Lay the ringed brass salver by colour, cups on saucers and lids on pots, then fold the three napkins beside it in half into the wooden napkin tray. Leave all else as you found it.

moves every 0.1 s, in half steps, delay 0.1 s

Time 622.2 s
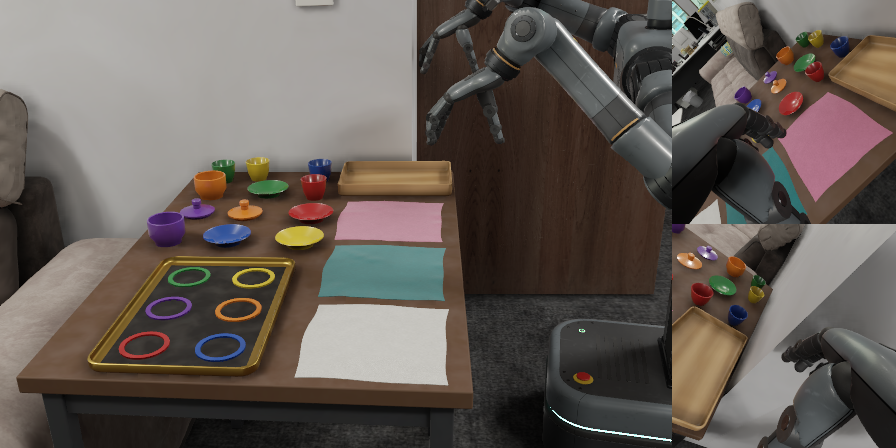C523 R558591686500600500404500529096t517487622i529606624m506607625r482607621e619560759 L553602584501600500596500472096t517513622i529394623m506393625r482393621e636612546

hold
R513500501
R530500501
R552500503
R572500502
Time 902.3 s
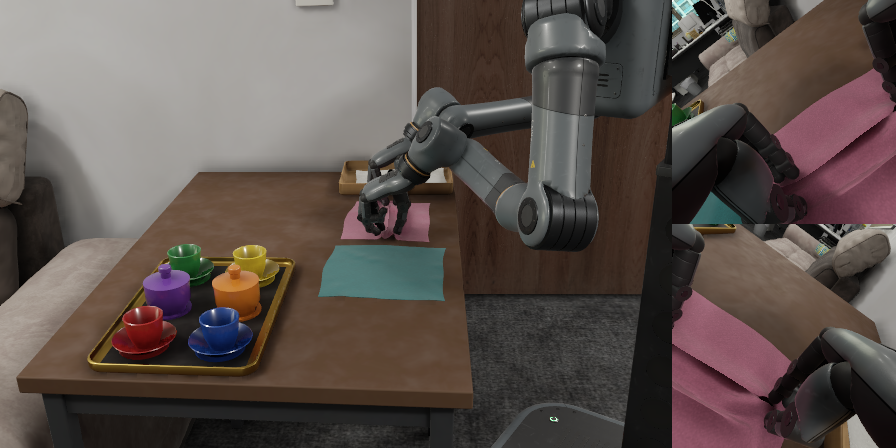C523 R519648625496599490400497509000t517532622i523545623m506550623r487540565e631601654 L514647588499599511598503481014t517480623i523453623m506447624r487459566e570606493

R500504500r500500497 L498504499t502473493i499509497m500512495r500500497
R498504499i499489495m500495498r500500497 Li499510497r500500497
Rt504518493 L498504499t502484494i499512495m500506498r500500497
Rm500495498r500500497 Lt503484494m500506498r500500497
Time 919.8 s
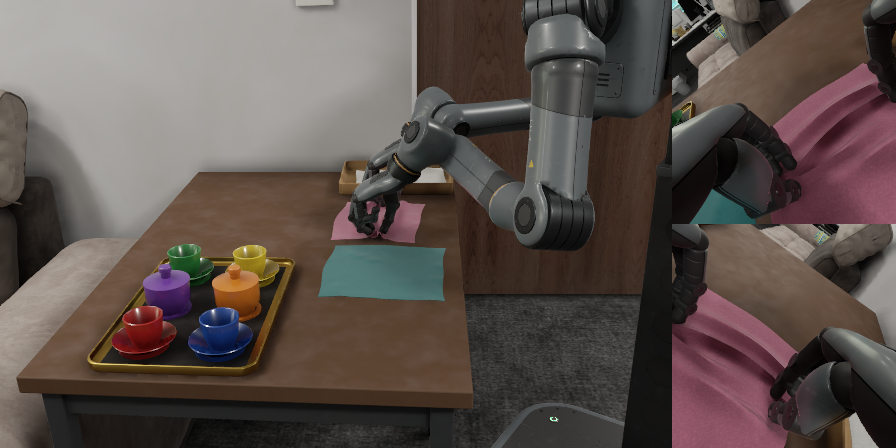C523 R518648625499599490401500513009t517535623i524554624m506567623r487541564e629602652 L511647589503599510597500477011t517467623i525441625m506439623r487459565e569607495

hold
L500508500499500502500
hold
Rr500500501 Lr500501500
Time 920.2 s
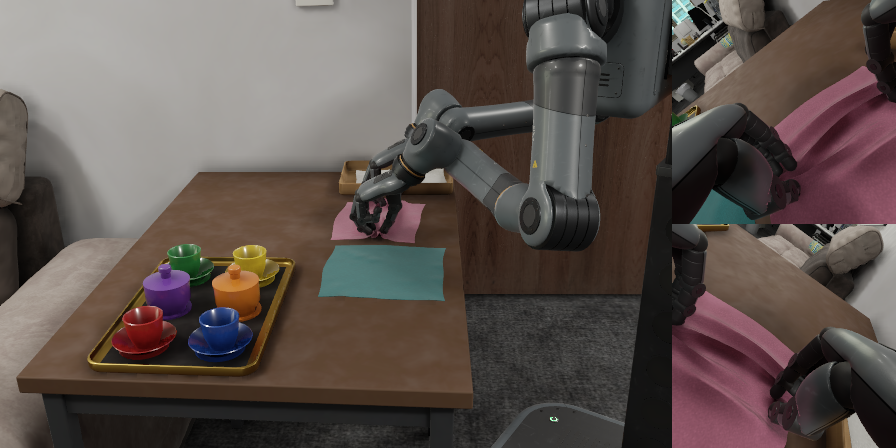C523 R518648625495599490401496513010t517535623i524554624m506569624r487541565e631603651 L511647589498599511597504477010t517467623i525441625m506438624r487459565e570607494

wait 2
Rt500506499i500497499m500497500 Lt500495499i500503499m500503499
Rt502516495i499491497m500492498r500500498 Lt501485495i499509497m500508497r500499498
R500508500t503526488i499486494m500487495r500500497 Lt503474490i499514495m500513495r500500497
Rt504529487i499486494m500487495 L496506500t503473488i499513494m500512494
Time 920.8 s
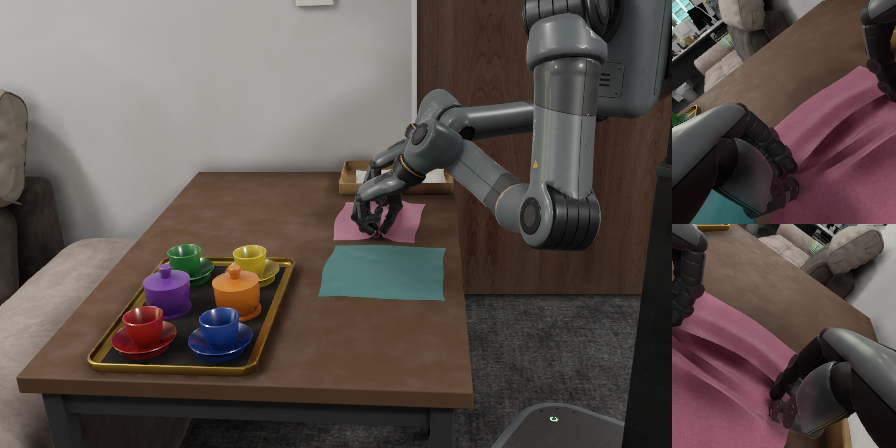C523 R519648625495599490401496513004t517538623i524552624m506564623r487541565e631603651 L511648588499599511597504477000t517461621i524446623m506443622r487459564e570607494

Rt504526487i499484493r500500497 Li499512495m500509496r500500497
Rt505523489r500500497 Lt503481491i499511495m500509496r500500497
R499508504t505523489i499483493m500492497 Li499512495
Rr500500497 L498506499t503481491m500510496r500499497
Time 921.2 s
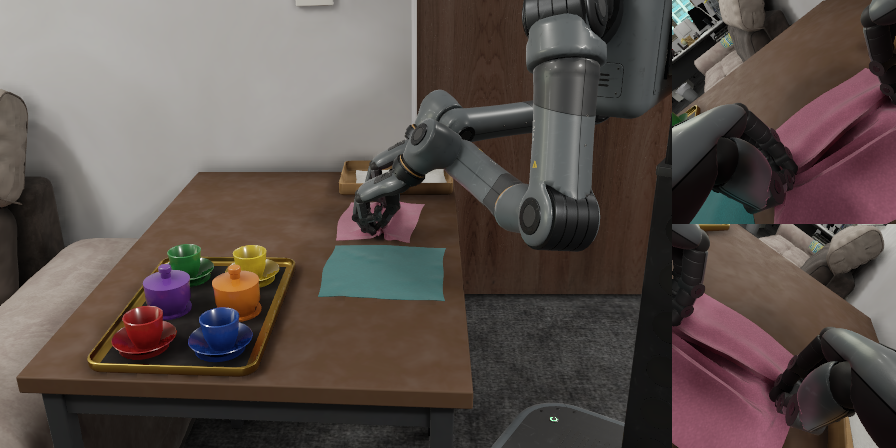C523 R519649625495599490401496513000t516547619i524550624m506559621r487541561e632603651 L511647589498599511597504477000t517455619i524447623m506446622r487460560e570607494

Ri499485493 Lt503481491i499513495
Rt505520490i499484493m500492497r500501497 L498508499i499514494r500499498
L500508500t503481491m500510495r500499498
Rt505521490 Li499515494m500511495
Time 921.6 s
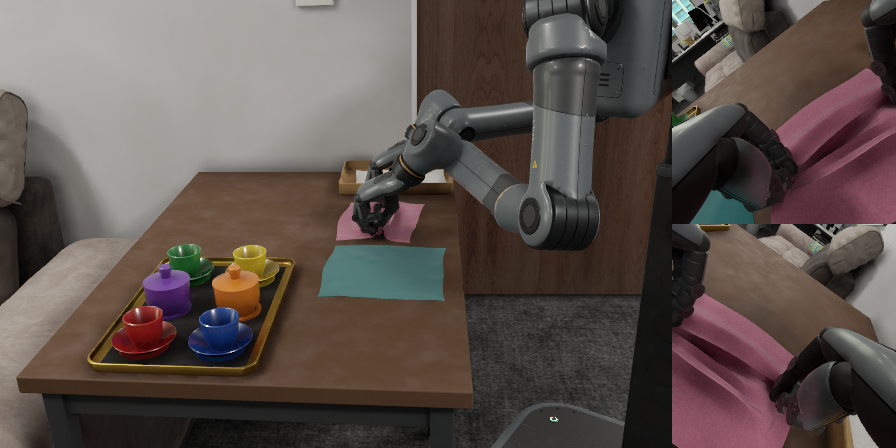C523 R519648625495599490401496513000t515547620i524550624m506559622r487541558e632603651 L511648589498599511597504477000t517454620i524447624m506447622r487458558e570607494

Rr500501499 Lt504480490r500499499
Ri499484493m500491497
Ri499483492r500501499 Li499515493
Rt506522489
L500506500501500498500
R499504502m500491496 L500502500t504479490
R499500502i499482492 L500500500
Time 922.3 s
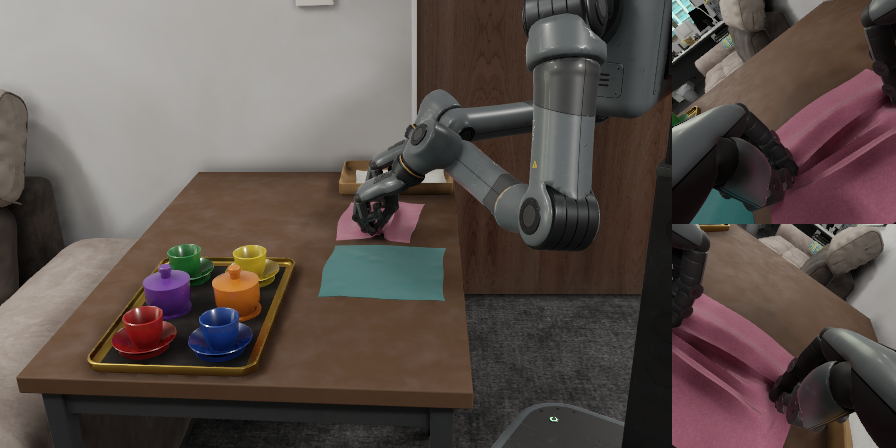C523 R518648625495599490401496513000t515547620i524550625m506559622r486543556e632603651 L511647589498599511597504477000t517454620i524448624m506447622r486457556e570607494

R499498502 L500496500m500511494
R499492502 L502492501t504479489i499516493m500512494
R500488500497500501500t506523488m500490496 L500488500503500499500t503483492i499514494m500510495
R500484500 L499484502t502490496i499510496m500506498r500499499
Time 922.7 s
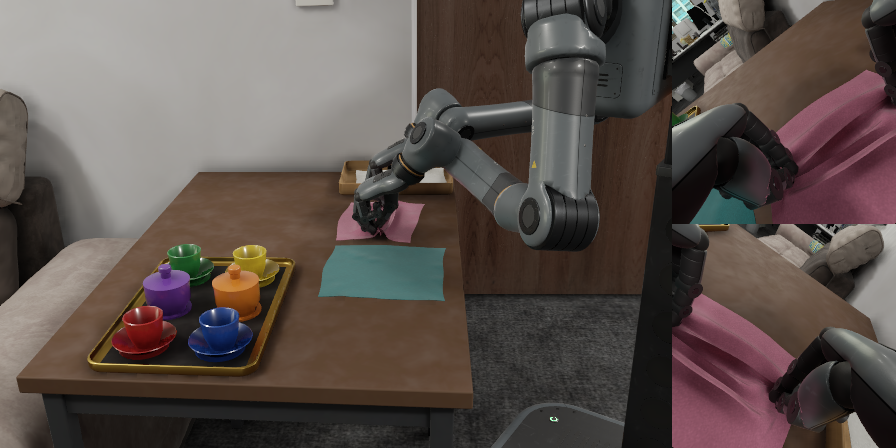C523 R518648625495599490401496513000t514546621i524549624m506559622r486543556e631603651 L511646589499599511597504477000t517454620i524447624m506448622r486457556e570607494

R500482500 L500482500t502495499i499509497m500501500
R500480500t506524488 L500480500502500501500
R500480500497500501500 L500480500503500499500
R500478500 L500480500503500499500t502490496i499511496m500503499r500500501
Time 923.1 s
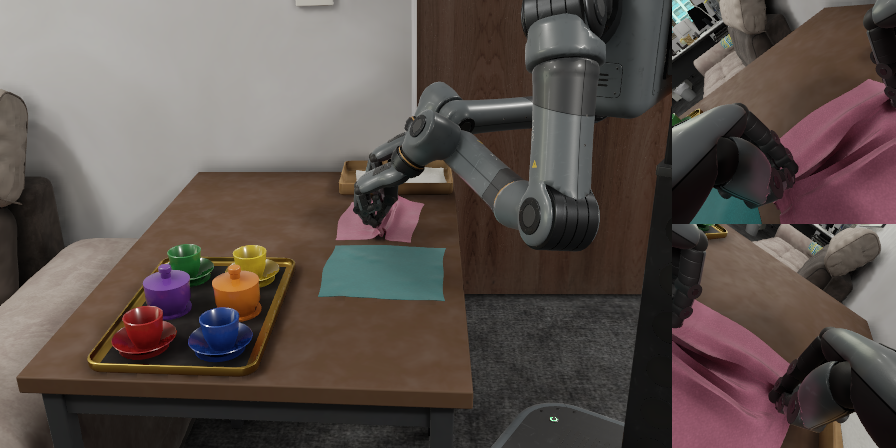C523 R518644625495599489401496513000t514546621i524549624m506558622r486543556e632602652 L511643589499599513597504477000t517455621i524446625m506450622r486456556e570607494

R500478500498500499500m500490495 L500478500t502486494i499513495m500505498
R500486500t507525487i499482491 L500486500t503483492i499515494m500507496
Lt503481490i499516493m500508495
Lt504478489i499518492m500509495
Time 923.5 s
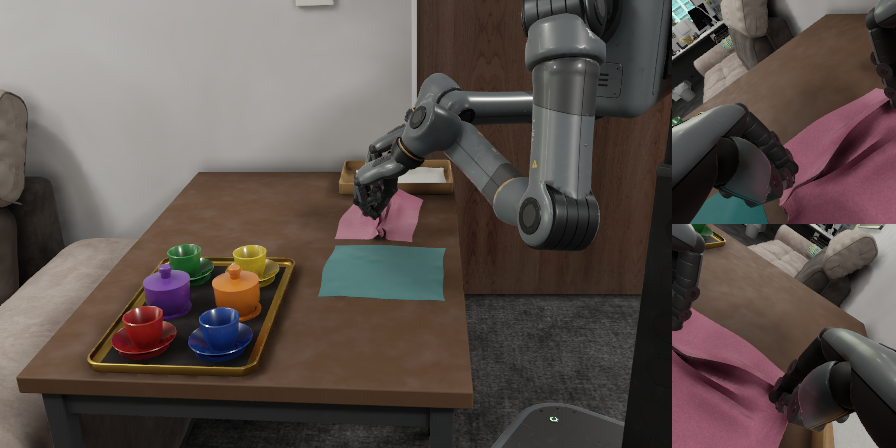C523 R518640625494599487401496513000t514546621i524549624m506558622r486543556e631602653 L511639589500599514597504477000t517454621i524447625m506451622r486456556e570607494

R500500500 L500500500t504477488i498519492m500509495
Lt502485492i499514494m500505497r500499498
Lt501493496i499510496m500502499
Lt500496497i499507497m500499500r500500499
R500500500498500499500 L500504500t499507500i500495500m500490502r500502503
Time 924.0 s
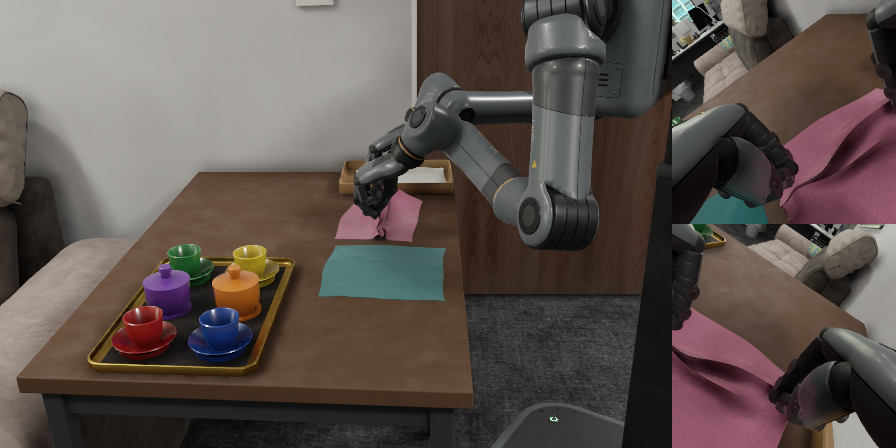C523 R518640625495599487401496513000t514546621i524548624m506558622r486543556e631602653 L511639589500599514597504477000t517454621i524447625m506451622r486456555e570607494

R500500500496498500500 L499506502497498501500t499521502i501485502m500483503r501504507
R499500502495498502500 L499506502494496500500t499527502i502482501m500478503r500502507
R501500503493500502500 L499506504492496499500t500521502i502483501m500483502r500501505
R501500503493500502500 L497506503492496499500i501491499r500500506
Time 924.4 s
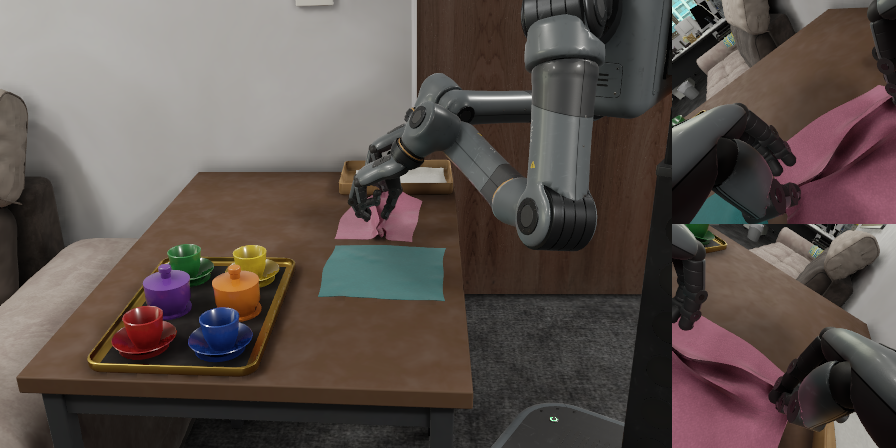C523 R518640625494599484401496512000t514546621i524548624m506558622r486543556e632601654 L511640589499599511598503479025t516474622i525432626m506433625r487459562e570607495

R500500500493500502500 L497506501492496499500
R500500500493500502500 L499506502492496499500t500500501i500500499
R502500501494500500500 L499510502494496500500m500500499
L497514501496498499500
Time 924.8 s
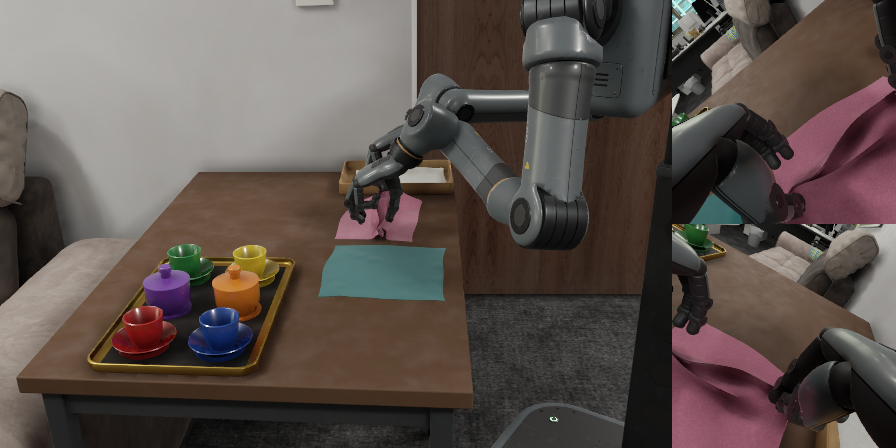C523 R518640625493597479401496513000t514546621i524548624m506558622r486543556e633601654 L510641589500600505598501482037t516480623i526426625m506427626r487460567e568609499

R499500502497500501500 L497516501
L498518499t501499500i500501499m500501500
L500516500
L500516500
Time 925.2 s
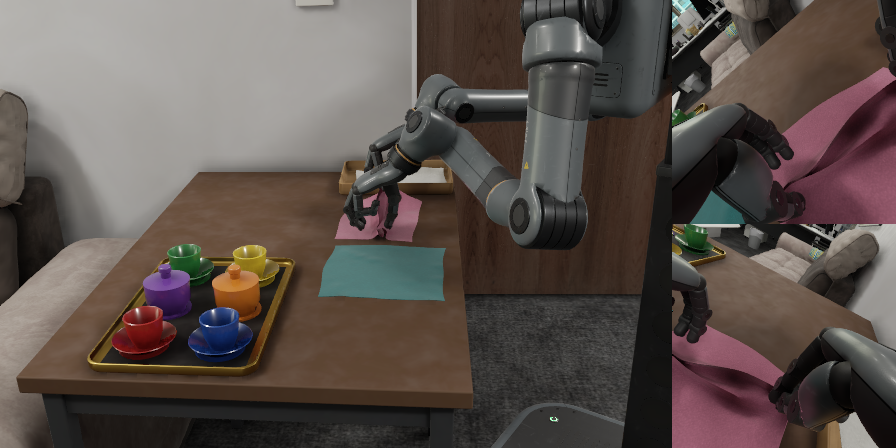C523 R518640625493597477401496513000t514546621i524548624m506558622r486543556e633601654 L510645589500600504598500482036t516480624i526428625m506427625r487460567e568609500

L500512500
L500506500
hold
hold
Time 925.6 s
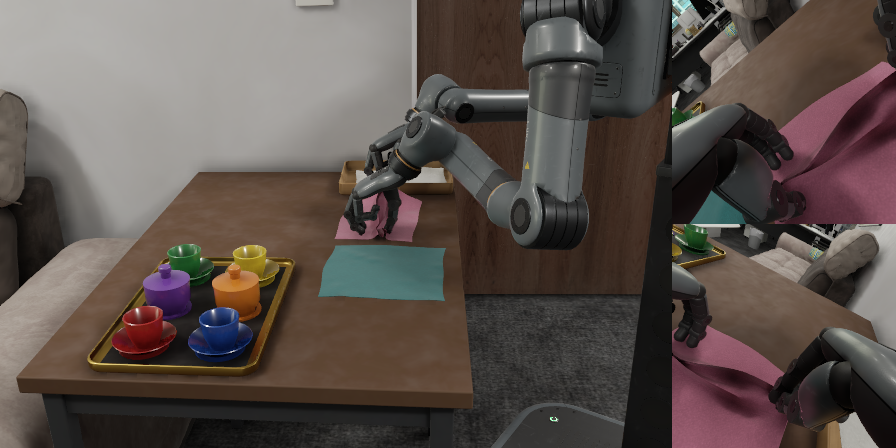C523 R518640625493597477401496513000t514546621i524548624m506558622r486543556e633601654 L510647589500600504598500482035t517479624i526428624m506428625r487460567e569609500

hold
hold
L500502500
L500504500
L502506501
hold
Lt500499500
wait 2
Lt500495500i500504500m500505500
L500504500
Lm500505500
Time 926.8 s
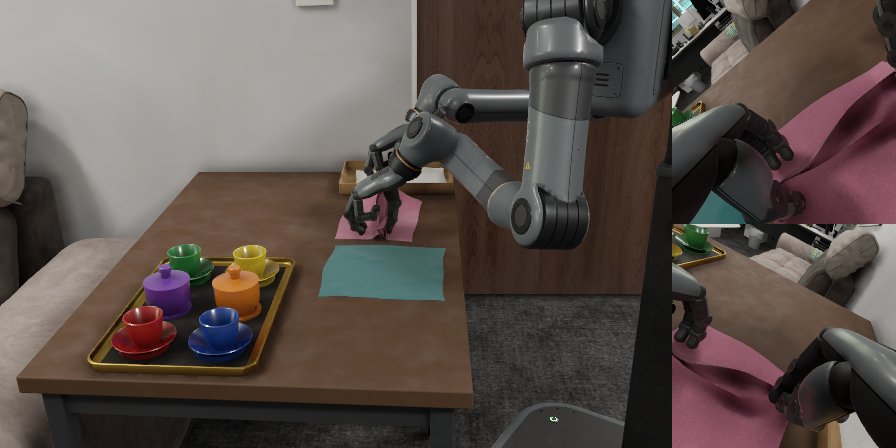C523 R518640625493597477401496513000t514546621i524548624m506558622r486543556e633601654 L510647590500600504598501482033t517478624i526430624m506429625r487460567e569609500

Lt500495500i500504501m500506500
Lt500495500m500506500
Lt500494500i500505500m500506500
Lt500495499i499507499m500502499
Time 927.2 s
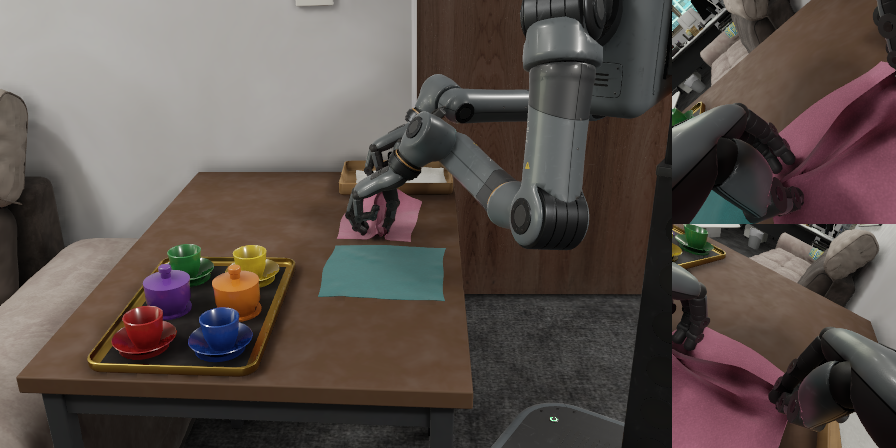C523 R518640625493597477401496513000t514546621i524548624m506558622r486543556e633601654 L510647590500600504598501482023t517473624i525434625m506433625r487460567e569609500

Lt500495500i499507499
Lt500495500
Li500504500
L501506498t500495500i500504500
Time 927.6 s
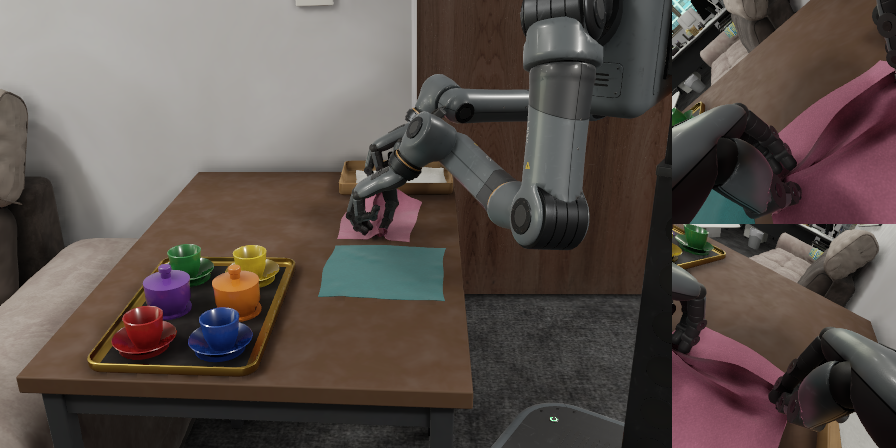C523 R518639625493597477401496513000t514546621i524548624m506558622r486543556e633601654 L510647590500600504598501482015t516469624i525441624m506434624r487460567e569609500

Lt500494499i500504500
Lt500496499i500505500
L498504499t500499499i500505500
Li500505500
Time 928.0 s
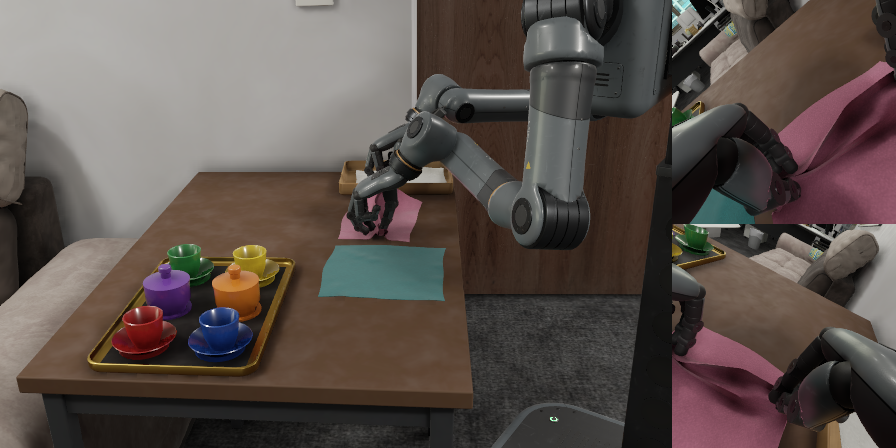C523 R518639625493597477401496513000t514546621i524548624m506558622r486543556e633601654 L510647590500600504598500482010t516467624i524446625m506434624r487460567e569609500

L498504499i500505499
Lt501497499i500503499m500501500
Lt501487497i500505498m500505499r500500498
Lt502479493i499508496m500509497r500500497
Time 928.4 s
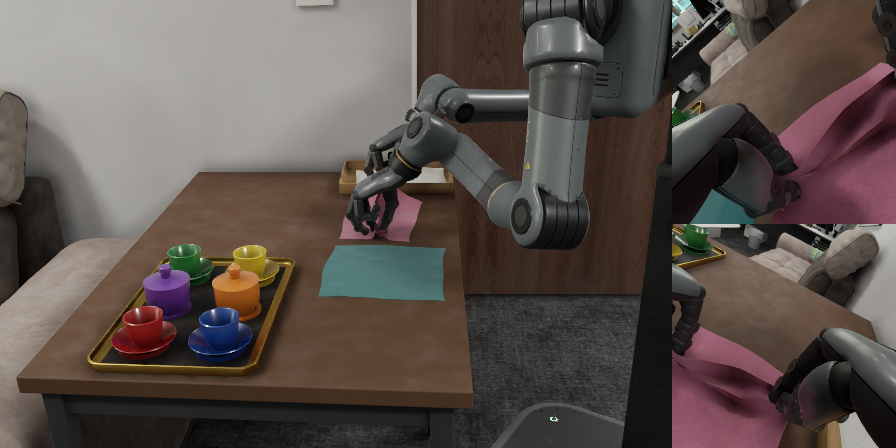C523 R518640625493597477401496513000t514546621i524548624m506558622r486543556e633601654 L510647590500600504598500482008t517468623i524450624m506435624r487460567e569609500

L498506499t503477491i499510495m500510496
Lt503478491i499512495r500500497
Lr500500497
L498504499
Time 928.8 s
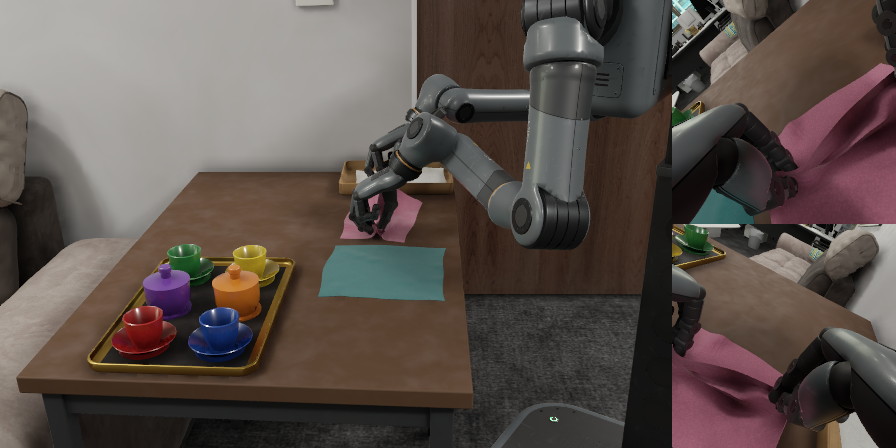C523 R518639625493597477401496513000t514546621i524548624m506558622r486543556e633601654 L510647590500600504598501482000t516463623i524449624m506444621r487460563e569609500

Lt504479492i499513495m500503499r500500497
Lt504478492
Li499513495r500500497
Li499514494m500503499r500499497
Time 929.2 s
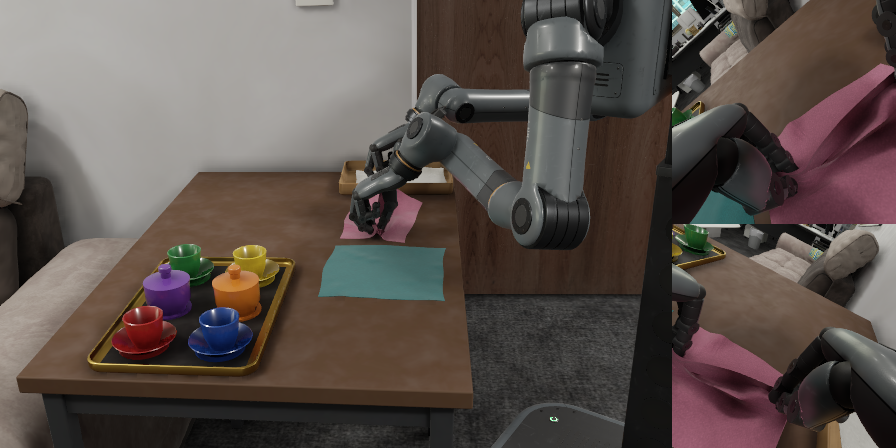C523 R518639625493597477401496513000t514546621i524548624m506558622r486543556e633601654 L510647590500600504598501482000t515463623i524449625m506444621r487459560e569609500

Lt504477491m500504499
hold
Lr500499499
hold
Lm500504498r500499499
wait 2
L501502498
R500502500501502498500 L499498497502500501500
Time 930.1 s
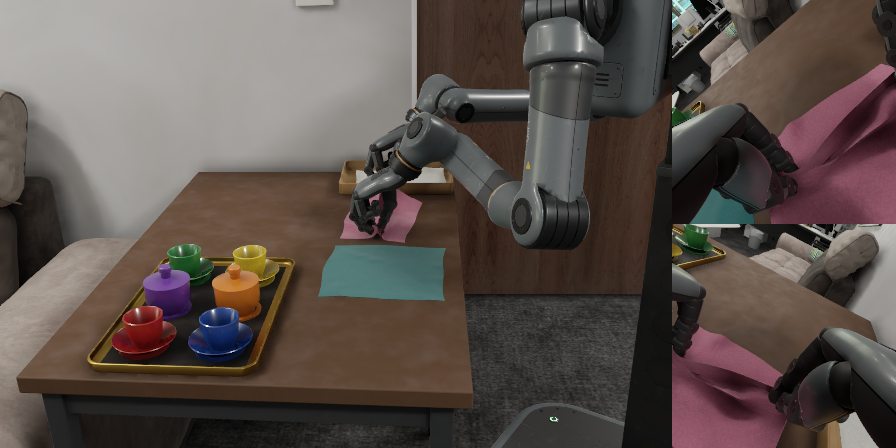C523 R518639625493597477401496513000t514546621i524548624m506558622r486543556e633601654 L510647590500600504598501482000t515463623i524449625m506445622r486457556e569609500

L498494499504502500500
R500500500501504498500 L500490500504502500500i499515494
R500498500502506501500 L501484498506502500500
R500500500502506501500 L501480498509502499500
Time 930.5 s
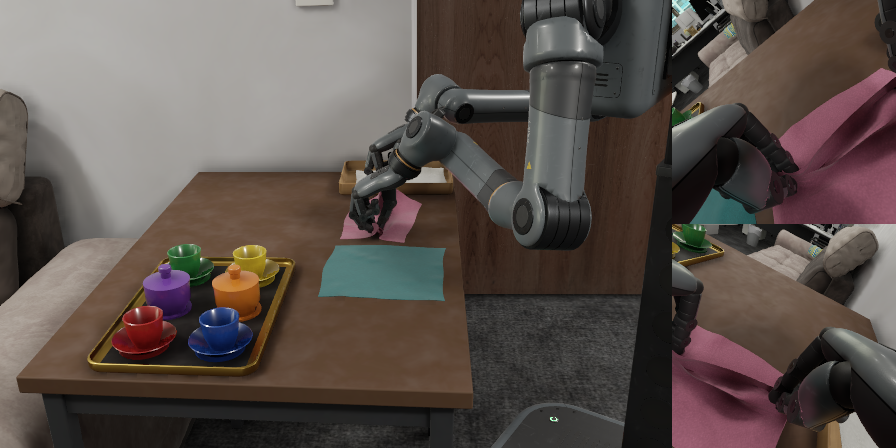C523 R518640625494597478401497514000t514546621i524548624m506558622r486543556e633602653 L510646589501600507598501481000t515462623i524449625m506445622r486457556e569609499

R501500498503506499500 L501476498511504500500t505477491
R501494498503508499500 L501472498513504501500t505476491
R501484498503508499500 L498468499515504499500
R500478500501508498500 L498470499513506499500i499515493m500505498
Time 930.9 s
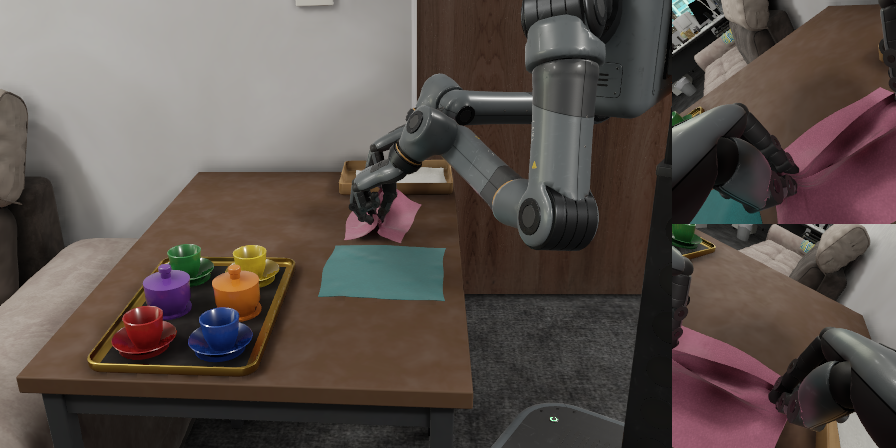C523 R518639625493598480402497520000t514546621i524548624m506558622r486543556e633603652 L510641589501599514598502479000t515462623i524449625m506445622r486457556e571607495

R502478501500508500500 L500478500506506500500
R504476500500508500500 L497478501502506501500i499516493
R508470497500510500500 L492468503500510500500
R510464497500514500500 L490462503500514500500
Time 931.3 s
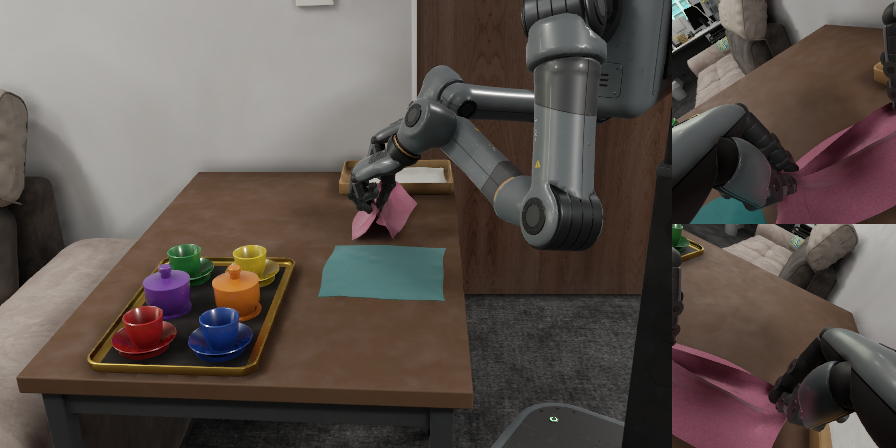C523 R519634625492598480403497526000t514546621i524548624m506558622r486543556e633603651 L510635589502598520597504475000t515461623i524448625m506444622r486457556e571606493

R510464495501516498500 L490462503500516500500e465492491
R512470496501518498500 L491468507500520500500e462490492
R513478499502520501500 L488476510500522500500
R515486499501524503500 L487484512500522500500
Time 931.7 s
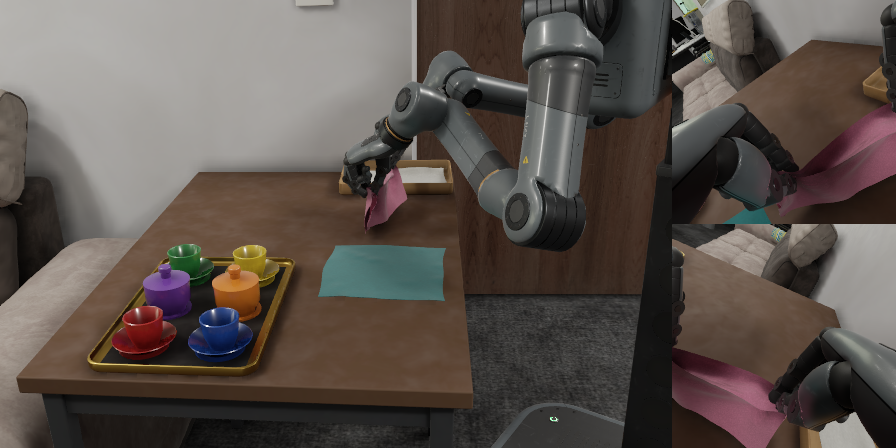C523 R521627624490598482407497537000t514546621i524548624m506558622r486543556e633605648 L508627591504598520593504463000t515461623i524448625m506444622r486457556e564605492

R518490498500526500500 L488490515502526501500
R520494499500526500500 L487494517501528503500
R518496498502526501500 L487496517501528503500
R518500498502528501500 L487496518502526501500
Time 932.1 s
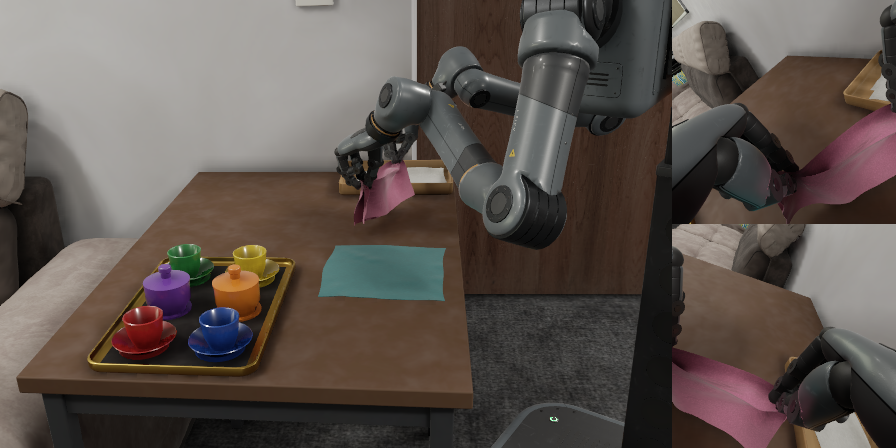C523 R525624624485598485416496554000t514546621i524548624m506558623r486543556e634607643 L505625594507598519584504446000t515461623i524448625m506444622r486457556e556602491

R517500496502528501500i499483492 L488498519500526500500
R517498494502528501500 L490498522500528500500
R515498495502528501500e497506480 L490496522502528501500
R515498493500528500500 L490496520502528501500
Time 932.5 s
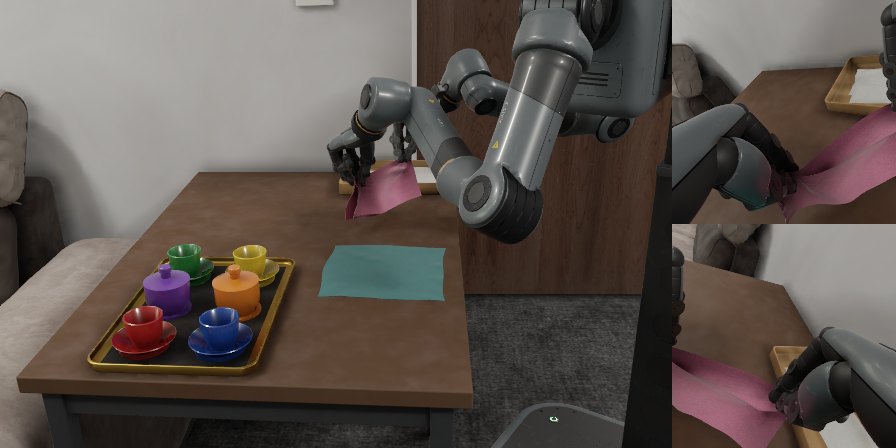C523 R528623624481598490429494571000t514546621i524549624m506559623r486543556e635609637 L503624598511598518571505430000t515461623i524448625m506444622r486457556e548599491

R513498494502528501500 L492498521502528501500
R514500492502528501500 L492498522502528501500
R512500492502528501500 L493498525502528501500
R511502493502528501500 L493500525502528501500
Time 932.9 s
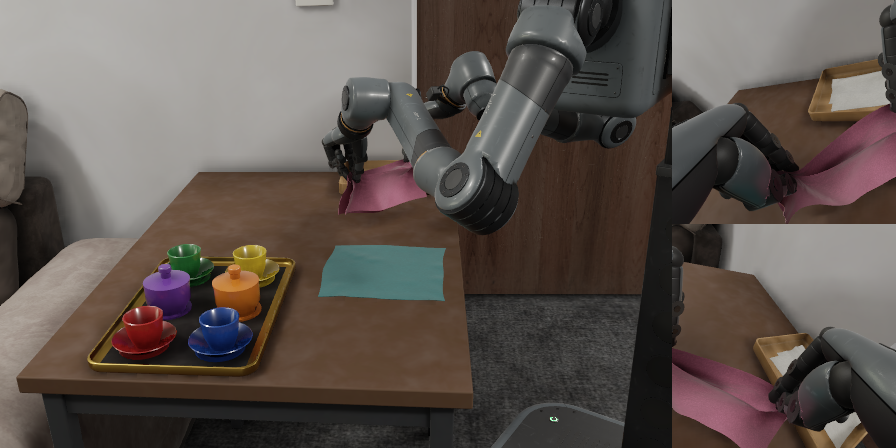C523 R531623622479598495446493584000t514546621i524549624m506559623r486543556e634611632 L501624603514598516554506416000t515461623i524448625m506444622r486457556e540596492

R511502493501528498500 L495502526502528501500
R510502491501528498500 L495502524502526501500
R508502490502528501500 L497500525502526501500
R507502492502528501500 L498500527503528499500
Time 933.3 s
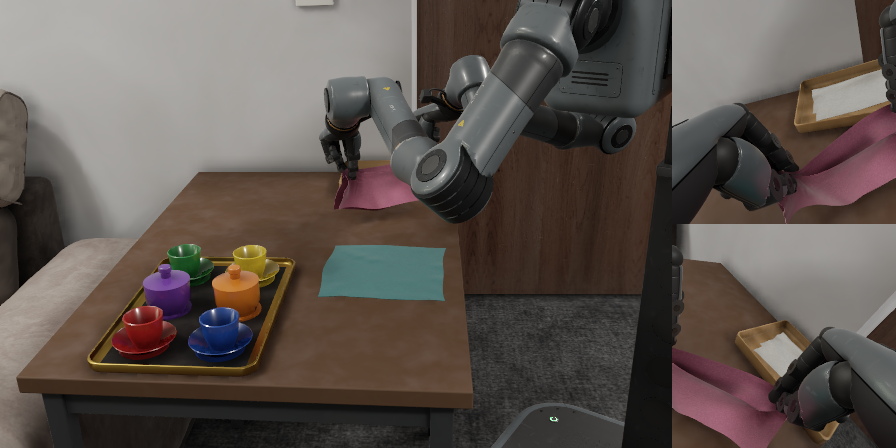C523 R534623621478598500465492593000t514546621i524548624m506559623r486543556e632612625 L499624608516598514535508407000t515461623i524448625m506444622r486457556e532592496

R507502492503526499500e481500478 L498502527503528499500
R506502489503526499500e478500479 L498502527502528501500
R504502491502528501500e478498473 L500500528502528501500
R503502493500526500500m500489495e481496478 L500500523502524501500
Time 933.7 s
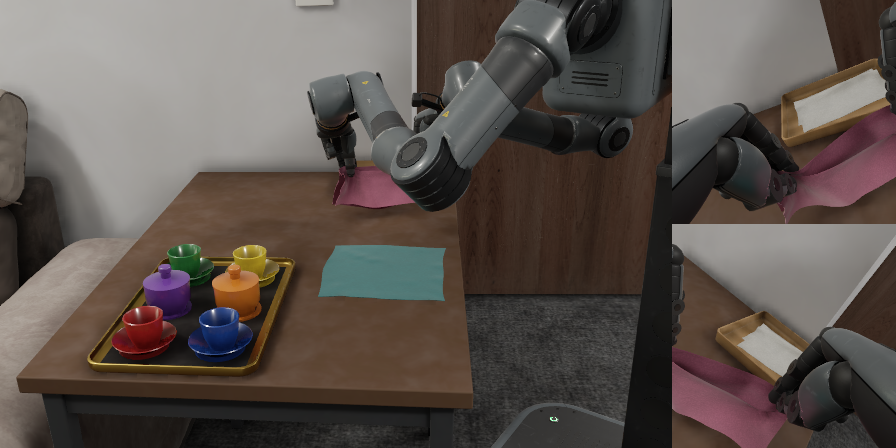C523 R535624619479597507485490598000t514546621i524548624m506559623r486543556e628612619 L499625614519597512514509401000t515461623i524448625m506444622r486457556e525590502

R502502494500518500500e484496492 L500500517500518500500
R501500496500510500500 L502500511500510500500
hold
hold
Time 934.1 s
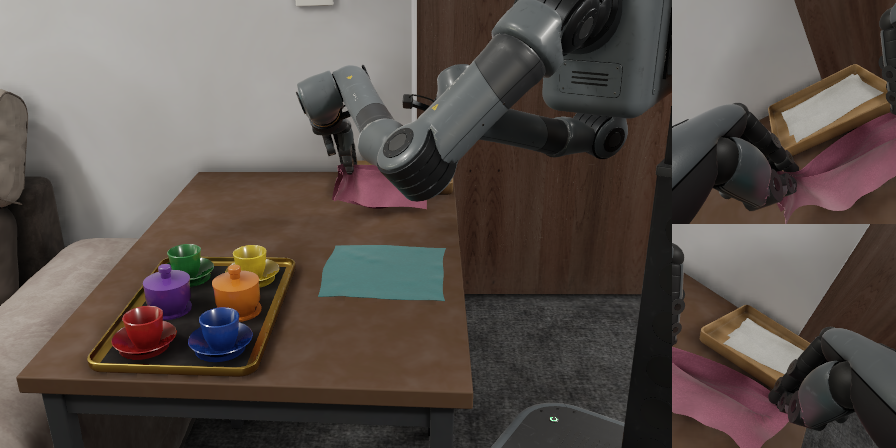C523 R536624618479597510500490599000t513548620i524548624m506556622r486543556e624611616 L499625618520597510500510400000t515461623i524448625m506444622r486457556e522588508

Rm500491496
hold
Ri499487493
hold
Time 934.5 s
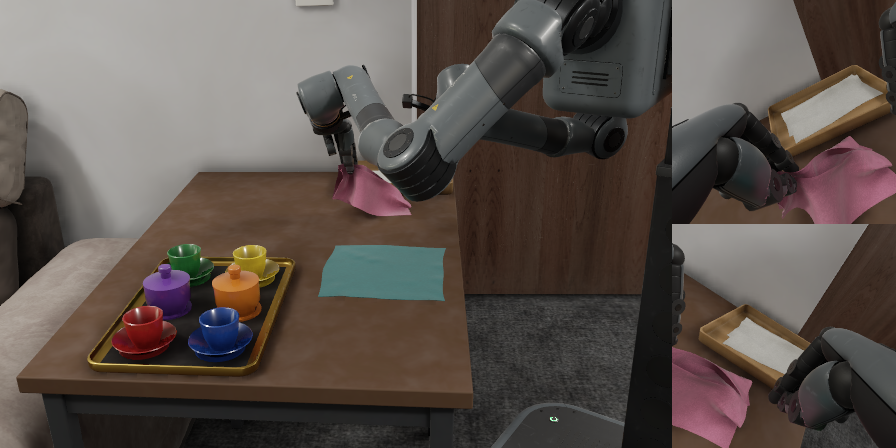C523 R536624618480597510500490599000t513548620i524548624m506557622r486543556e624611616 L499625618520597510500510400000t515461623i524448625m506444622r486457556e522588508

hold
Rt507518491i499488494m500493496r500501499
Rt505511495i499492497m500497499r500501498
Rt504506496i500497498m500500499r500500499 L498502499
R498502499t502489501i501513503m500510502r500498504 L496504500499500497500
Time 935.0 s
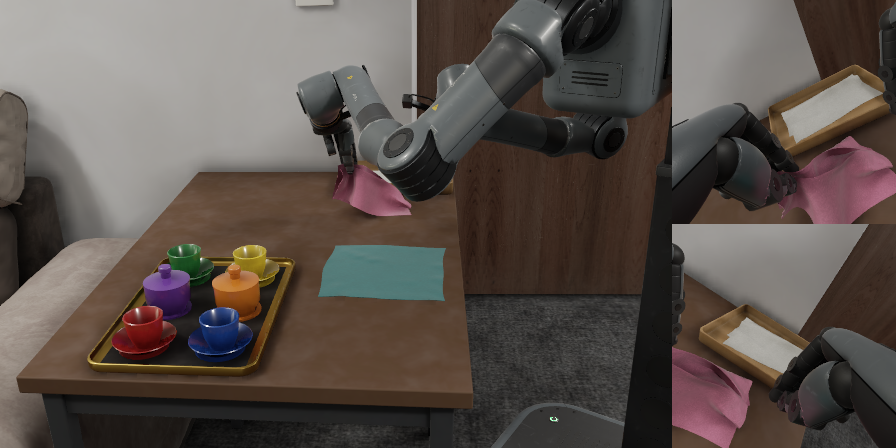C523 R536624618480597510500490599000t513548620i524551625m506557623r486543555e624611616 L499625618520597510500510400000t515461623i524448625m506444622r486457556e522588508

R496504500t499471503i502523502m500519503r500498506 L490506503
R494506504498498499500t498467502i502527501m500519502r500498510 L487506506499498497500
R491508507497498497500t501474502m500514501r500499508 L485508505499496497500
R486510508497498497500 L485510505500496496500
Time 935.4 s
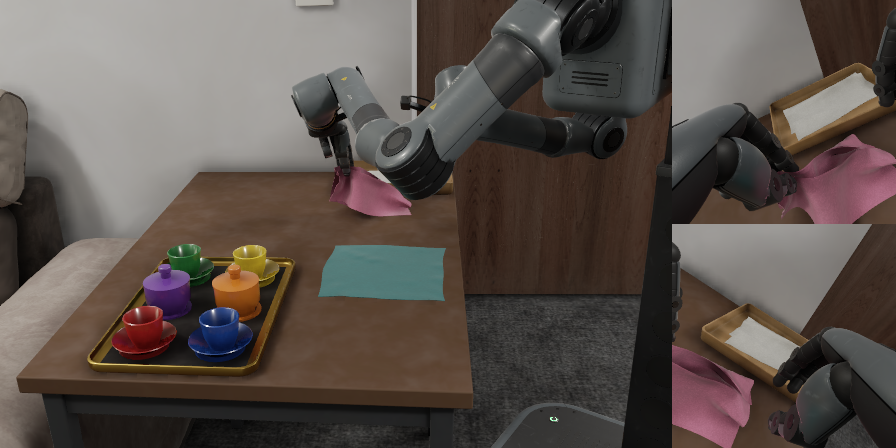C523 R535625619480598509499491600036t513522623i526573626m506576625r487541563e624611616 L497626619522597509502509400000t515461623i524448625m506444622r486457556e521588509

R482512508496496499500t503496501i500503499m500502500r500500503 L483510504500496496500
R481516510497496497500 L481510504499496497500
R479518511497496497500e487496518 L483510504499496497500
R479518511495496496500t501501500i500500499e484494524 L485508505499496497500
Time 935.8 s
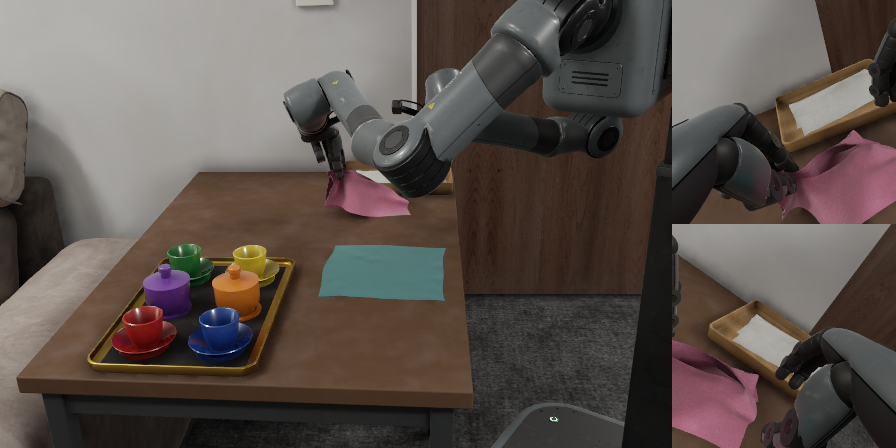C523 R531628620483598506497493600048t516514623i526579625m506579625r487541567e622611617 L493628620525596509505508400000t515461623i524448625m506444622r486457556e521588511

R481516512494496498500e486496520 L487508506499496497500
R483516511496496499500e489496517 L490506505499498497500
R484514509497496497500e488496515 L493504502499498497500
R486510508 L494502500
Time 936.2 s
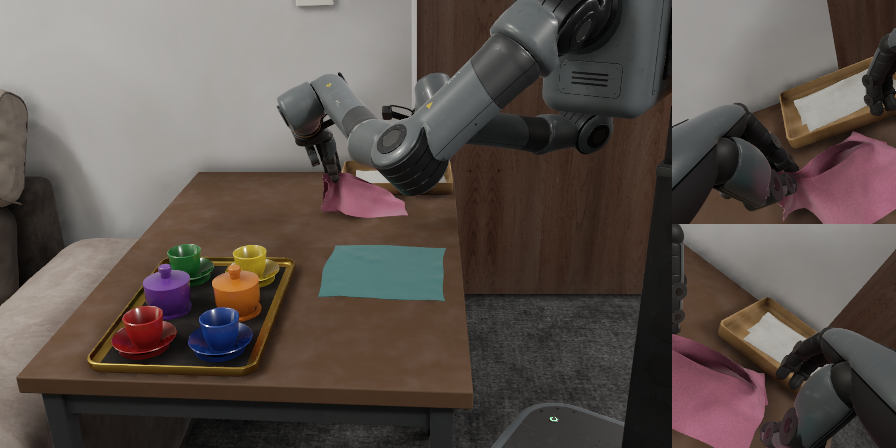C523 R527632623485599503494496600048t516515623i526579624m506579625r487541567e619610621 L491630621527596509507507401000t515461623i524448625m506444622r486457556e520588514

R489508507498498499500 L496502500
R492506503498498499500 L497502501
R495504502498498499500
hold
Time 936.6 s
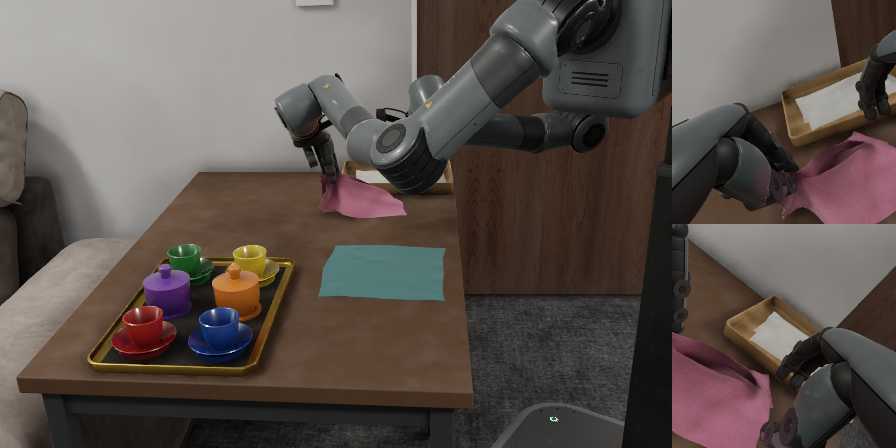C523 R524634624486599501492498600048t516515623i526579624m506579625r487541567e617609622 L490631621527596509508507401000t515461623i524448625m506444622r486457556e520588514

hold
L500498500
L497488497
L497478492
L494466487499502502500
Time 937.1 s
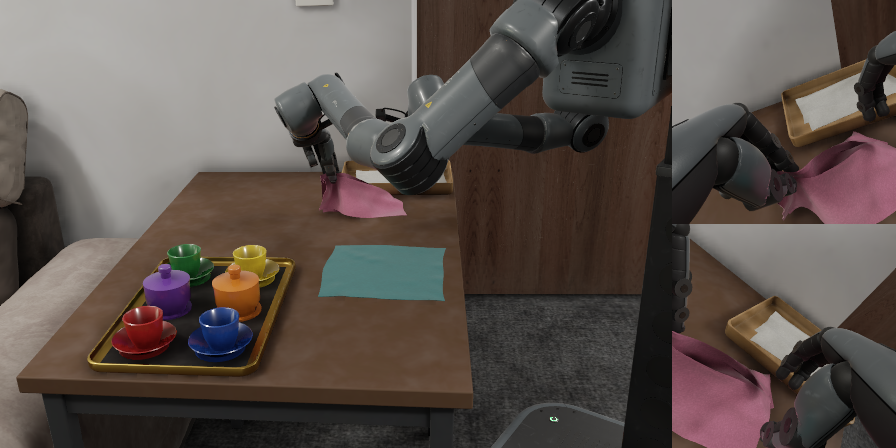C523 R524634624486599501492498600048t516515623i526579624m506579625r487541567e617609622 L490630621527596509508507401000t515461623i524448625m506444622r486457556e520588514

L493458485499504504500
L490452486500506504500
L491452484
L491452484499504504500
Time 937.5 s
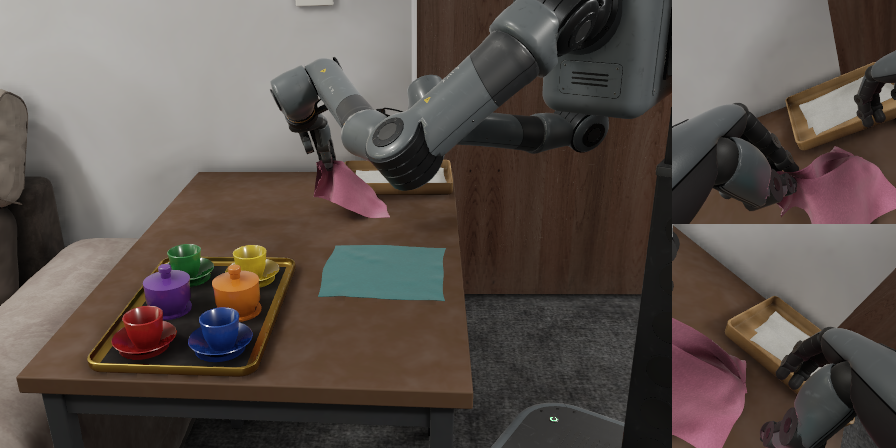C523 R524634624486599501492498600048t516515623i526579624m506579625r487541567e617609622 L488621618525597508505507400000t515461623i524448625m506444622r486457556e518585512

L492454482499504504500
L494454481500506506500
L493456480500506506500
L494460483500504504500
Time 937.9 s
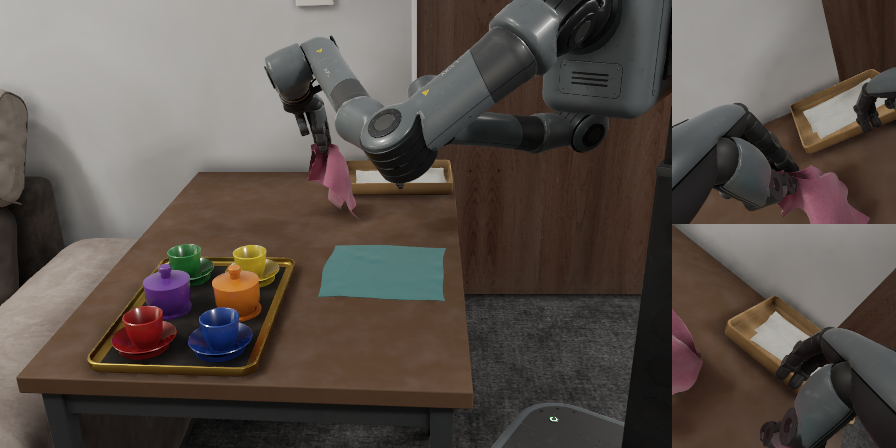C523 R524634624486599501492498600048t516515623i526579624m506579625r487541567e617609622 L486611614522597507502507400000t515461623i524448625m506444622r486457556e515581509

L495466485500502504500
L498476489499504504500
L497480492
L497488497
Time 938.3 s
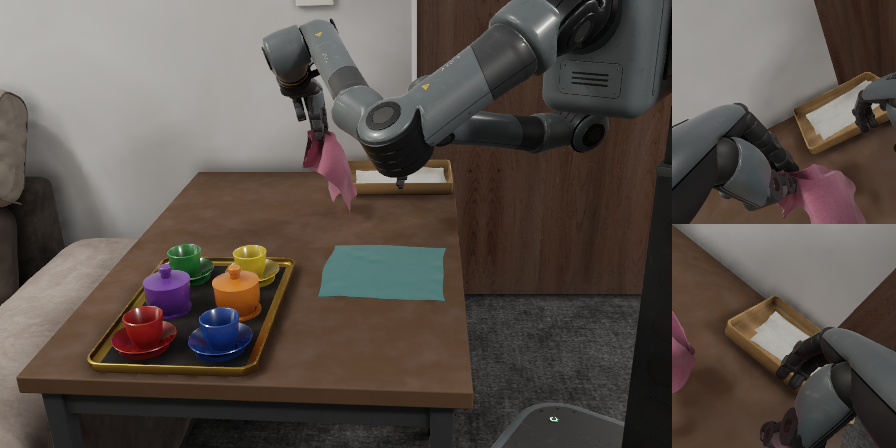C523 R524634624486599501492498600048t516515623i526579624m506579625r487541567e617609622 L485604610518598506499507400000t515461623i524448625m506444622r486457556e514578506

hold
hold
hold
hold
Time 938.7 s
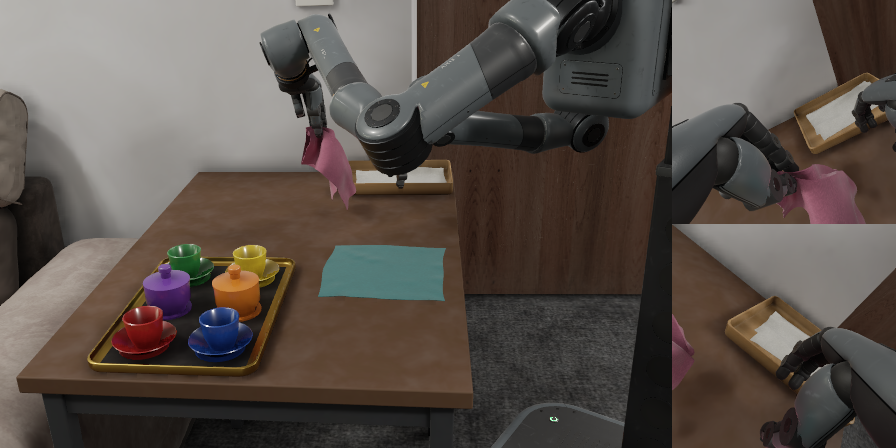C523 R524634624486599501492498600048t516515623i526579624m506579625r487541567e617609622 L484602610518598506498507400000t515461623i524448625m506444622r486457556e514578506

hold
hold
hold
hold
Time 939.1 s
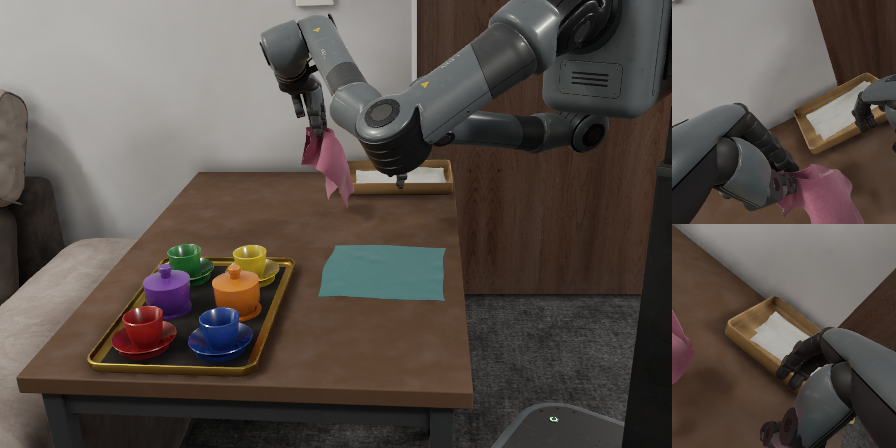C523 R524634624486599501492498600048t516515623i526579624m506579625r487541567e617609622 L484602610518598506498506400000t515461623i524448625m506444622r486457556e514578506

hold
hold
hold
hold
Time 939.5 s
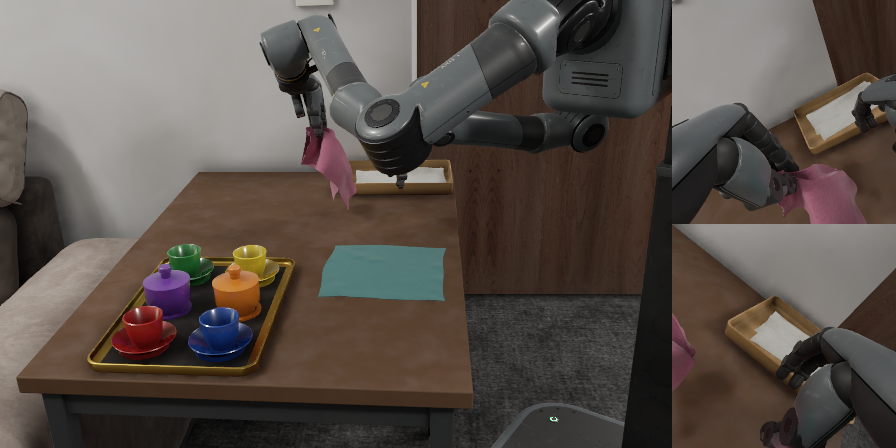C523 R524634624486599501492498600048t516515623i526579624m506579625r487541567e617609622 L484602610518598506498507400000t515461623i524448625m506444622r486457556e514578506

hold
hold
hold
hold
